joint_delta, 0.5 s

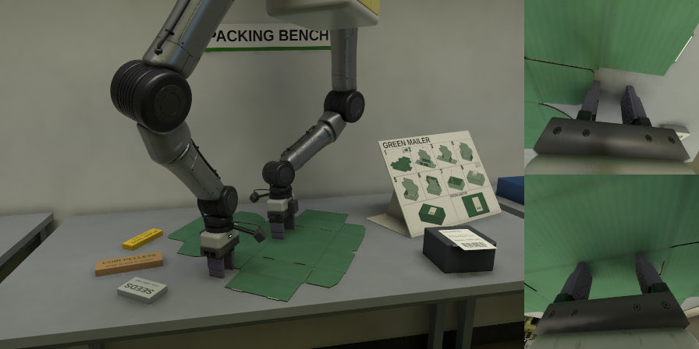R joints -2 17 -65 78 11 -64 60, 153 -75 816, -8 0 -100, 2 -100 0, 70. L joints 24 33 -103 81 23 -46 -92, 196 199 812, 0 0 -100, -4 100 0, 35. Torso joints 679. Base. Camera -283 891 1245, 45 -86 -24, -89 -46 -3

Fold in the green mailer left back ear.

R502496500488504504497501 L503516504526500527496501 B500500500
